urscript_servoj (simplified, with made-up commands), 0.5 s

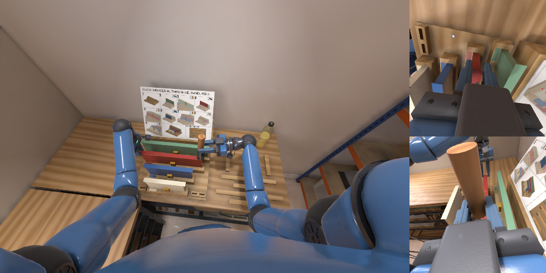R joints 8 4 96 78 -91 -80, 493 -53 257, 15 97 -20, 99 -15 0, 30. L joints 8 26 77 0 -103 67, 585 289 145, 0 0 -100, 97 -25 0, 23. Torso joints 790. Base. Camera 103 -11 894, 58 -9 -81, -15 -99 0
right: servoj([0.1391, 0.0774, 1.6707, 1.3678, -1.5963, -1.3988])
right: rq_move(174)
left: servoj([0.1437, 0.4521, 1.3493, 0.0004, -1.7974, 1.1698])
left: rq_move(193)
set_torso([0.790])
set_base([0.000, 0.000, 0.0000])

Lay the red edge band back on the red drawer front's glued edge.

right: servoj([0.1094, 0.0826, 1.6637, 1.3633, -1.5671, -1.3950])
right: rq_move(255)
left: servoj([0.1455, 0.4510, 1.3645, 0.0005, -1.8120, 1.1682])
left: rq_move(152)
set_base([0.000, 0.000, -0.0001])
